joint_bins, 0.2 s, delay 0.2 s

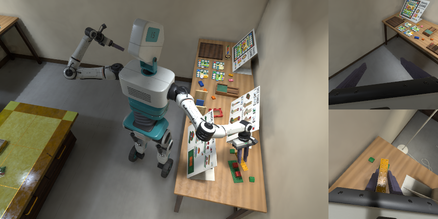R joints 78 138 -101 101 -113 77 106, -50 -734 166, -36 -30 -88, -68 73 3, 31. L joints 92 124 -47 128 -57 82 -2, 296 419 451, 65 -20 -73, -27 -96 2, 128. Torso joints 390. Base. Camera -743 -507 1391, 54 27 -80, 45 -90 0

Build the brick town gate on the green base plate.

139 115 104 115 121 121 149 0 128 127 129 127 128 129 128 255 127 128 128 128
